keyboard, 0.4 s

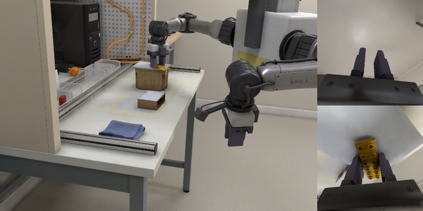R 7 393 1647, 0 100 0, 84 0 54, 36. L 207 382 817, 3 97 25, -9 -24 97, 22. Base. Camera 521, 1 34 94, 100 -3 0

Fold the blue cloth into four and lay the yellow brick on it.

R> r7 s2 x12
